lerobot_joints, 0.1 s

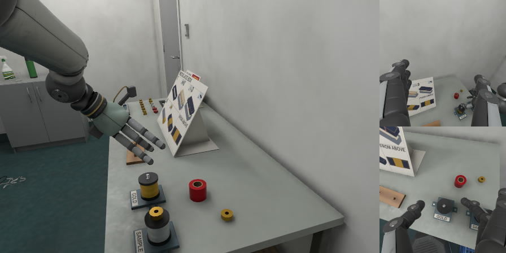R joints 67 80 -95 137 -44 -57 -134, 454 -341 192, 62 -13 -77, -21 -98 0, 73, tips 0 -46 145, 23 103 129, 0 45 147, -23 103 129. L joints 88 48 -62 134 -39 -25 -155, 516 -42 612, 59 -79 -15, -80 -60 2, 126, tips 0 76 145, 23 -74 147, 0 -74 147, -23 -74 147. Torso joints 849. Base. Camera 131 -853 476, 65 65 -39, 69 -72 -5
{"right_j1.pos": 66.5, "right_j2.pos": 80.4, "right_j3.pos": -95.5, "right_j4.pos": 137.2, "right_j5.pos": -43.6, "right_j6.pos": -56.7, "right_j7.pos": -134.5, "right_grip.pos": 58, "right_thumb_x.pos": 0.0, "right_thumb_y.pos": -46.3, "right_thumb_z.pos": 144.8, "right_index_x.pos": 23.0, "right_index_y.pos": 102.7, "right_index_z.pos": 128.9, "right_middle_x.pos": 0.0, "right_middle_y.pos": 44.7, "right_middle_z.pos": 146.8, "right_ring_x.pos": -23.0, "right_ring_y.pos": 102.5, "right_ring_z.pos": 129.3, "left_j1.pos": 87.7, "left_j2.pos": 48.2, "left_j3.pos": -61.9, "left_j4.pos": 134.4, "left_j5.pos": -39.1, "left_j6.pos": -25.0, "left_j7.pos": -155.3, "left_grip.pos": 100, "left_thumb_x.pos": 0.0, "left_thumb_y.pos": 75.7, "left_thumb_z.pos": 144.9, "left_index_x.pos": 23.0, "left_index_y.pos": -74.1, "left_index_z.pos": 146.5, "left_middle_x.pos": 0.0, "left_middle_y.pos": -74.1, "left_middle_z.pos": 146.5, "left_ring_x.pos": -23.0, "left_ring_y.pos": -74.1, "left_ring_z.pos": 146.5, "t1.pos": 849.4, "forward.pos": 0.0, "left.pos": 0.0, "turn_left.pos": 0.0}

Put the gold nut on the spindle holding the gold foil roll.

{"right_j1.pos": 66.6, "right_j2.pos": 81.3, "right_j3.pos": -94.9, "right_j4.pos": 135.2, "right_j5.pos": -44.1, "right_j6.pos": -53.3, "right_j7.pos": -131.2, "right_grip.pos": 56, "right_thumb_x.pos": 0.0, "right_thumb_y.pos": -43.3, "right_thumb_z.pos": 144.8, "right_index_x.pos": 23.0, "right_index_y.pos": 102.8, "right_index_z.pos": 128.7, "right_middle_x.pos": 0.0, "right_middle_y.pos": 41.7, "right_middle_z.pos": 146.8, "right_ring_x.pos": -23.0, "right_ring_y.pos": 102.7, "right_ring_z.pos": 129.2, "left_j1.pos": 87.9, "left_j2.pos": 48.1, "left_j3.pos": -61.9, "left_j4.pos": 134.3, "left_j5.pos": -39.2, "left_j6.pos": -25.0, "left_j7.pos": -155.1, "left_grip.pos": 100, "left_thumb_x.pos": 0.0, "left_thumb_y.pos": 75.8, "left_thumb_z.pos": 144.9, "left_index_x.pos": 23.0, "left_index_y.pos": -74.1, "left_index_z.pos": 146.5, "left_middle_x.pos": 0.0, "left_middle_y.pos": -74.1, "left_middle_z.pos": 146.5, "left_ring_x.pos": -23.0, "left_ring_y.pos": -74.1, "left_ring_z.pos": 146.5, "t1.pos": 849.3, "forward.pos": 0.0, "left.pos": 0.0, "turn_left.pos": 0.0}
